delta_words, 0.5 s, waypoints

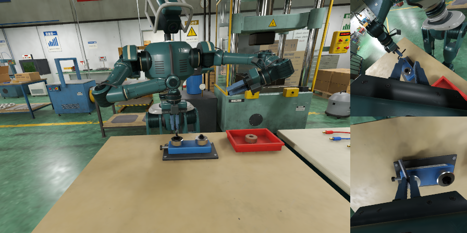R -18 318 730, -1 100 0, 100 1 8, 9. L 235 168 746, -86 43 27, 50 63 59, 29. Base. Camera 434, -2 34 94, 100 5 0

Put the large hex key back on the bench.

R right 9 down 1 away 1 cw 6 tipright 1 close 9 L right 1 tipaway 0 B500500500
